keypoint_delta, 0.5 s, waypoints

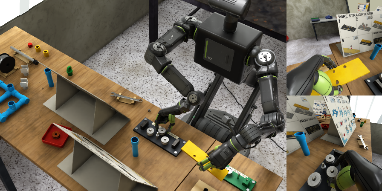R 62 1461 1142, -26 83 -49, -89 -1 46, 18, tips 16 23 124, 15 68 125, 6 45 63, -10 43 56, -22 42 51. L 229 1366 912, -42 84 34, 63 0 78, 51, tips 15 -15 124, 24 -80 126, 6 -81 126, -10 -43 56, -22 -41 51. Base. Camera 1497, -1 73 68, 100 2 0

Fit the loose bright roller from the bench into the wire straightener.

R500505500486500507513500493t502514497i502486497m500500500r500500500l500500500 L500499500491501489510500512t503468492i499517497m500516496r500500500l501500501 B500500500
